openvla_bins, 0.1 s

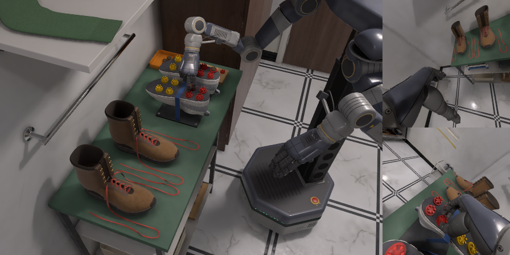R 7 -182 1435, 0 65 76, -20 74 -64, 16, tips 15 32 124, 24 63 126, 6 62 125, -10 43 56, -22 42 50. L 290 102 987, -1 65 76, 97 -17 16, 96, tips 15 12 123, 21 -106 124, 4 -106 125, -13 -107 122, -28 -104 102. Base. Camera 1144, 1 -65 -76

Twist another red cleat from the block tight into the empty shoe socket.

128 128 129 128 129 129 1 128 128 128 128 128 128 128 128 128 128 128 128 128 128 128 128 128 128 128 128 128 255 128 128 128 128 128 128 128 128 128 128 128 128 128 128 128 128 128 128
